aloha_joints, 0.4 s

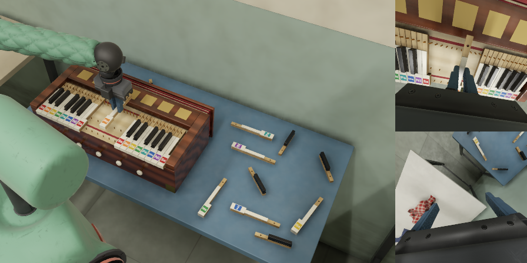R joints 119 57 -105 88 -75 100 -130, 809 -461 438, 0 0 -100, 35 94 0, 110. L joints 114 81 -115 138 90 -85 -105, 499 376 188, 1 -1 -100, 31 -95 1, 11. Torso joints 573. Camera -18 -520 1243, 46 46 -76, 72 -69 1
[1.981, 1.416, -2.013, 2.416, 1.577, -1.490, -1.838, 0.10, 2.081, 0.995, -1.833, 1.532, -1.303, 1.746, -2.261, 1.00, 0.573]

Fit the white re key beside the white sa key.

[1.976, 1.606, -1.979, 2.444, 1.555, -1.576, -1.982, 0.00, 2.079, 0.992, -1.834, 1.527, -1.304, 1.746, -2.263, 1.00, 0.573]
